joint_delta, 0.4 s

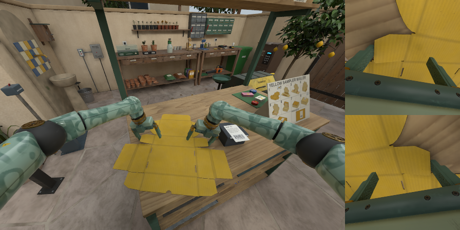R joints 83 31 -82 76 112 -87 73, 582 -140 35, 3 28 -96, -8 -96 -28, 110. L joints 89 23 -92 61 122 -85 55, 609 127 32, -2 -26 -96, -8 -96 26, 110. Torso joints 284. Base. Head 0 37. Camera 175 0 513, 80 0 -60, 0 -100 0

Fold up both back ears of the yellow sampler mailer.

R508518541527548515489454 L511521543528557493497455 B500500500
